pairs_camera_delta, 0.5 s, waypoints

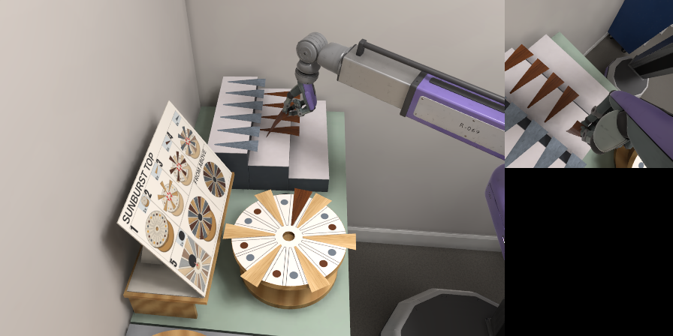R 106 -174 1419, -67 49 55, 74 49 46, 0, tips 15 42 121, 23 53 121, 6 54 122, -8 29 65, -17 31 57. Base. Camera 1109, -4 -72 -69

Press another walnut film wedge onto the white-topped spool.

position x=-9 y=+19 z=-53 rotation rx=+0.0 ry=-10.0 rz=-13.4 grip=+1 thumb thumb_x=+2 thumb_y=+11 thumb_z=-5 index index_x=-1 index_y=-6 index_z=-2 middle middle_x=-1 middle_y=-5 middle_z=-3 ring ring_x=+0 ring_y=+0 ring_z=-1 little little_x=+1 little_y=-1 little_z=+1
